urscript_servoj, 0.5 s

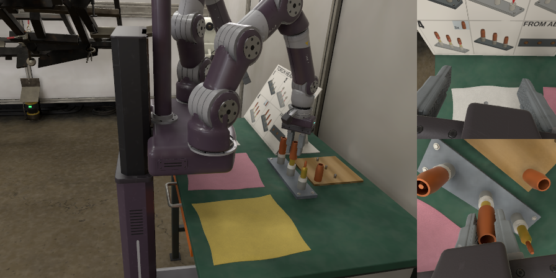R joints -27 24 19 110 0 27 -22, 371 -28 928, -1 -1 -100, 76 -65 0, 25. L joints 53 -19 26 129 43 32 -96, 295 367 1077, 47 3 -88, -12 -99 -9, 94. Torso joints 719. Base. Camera -97 -981 1414, 17 90 -41, 99 -16 4
servoj([-0.4787, 0.4230, 0.3371, 1.9203, -0.0084, 0.4706, -0.3786]) # right
rq_move(188) # right
servoj([0.9230, -0.3301, 0.4514, 2.2581, 0.7474, 0.5553, -1.6687]) # left
rq_move(0) # left
set_torso([0.719])
set_base([0.000, 0.000, 0.0000])

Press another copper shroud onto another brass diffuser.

servoj([-0.4785, 0.4458, 0.3512, 1.9135, -0.0089, 0.4402, -0.3782]) # right
rq_move(255) # right
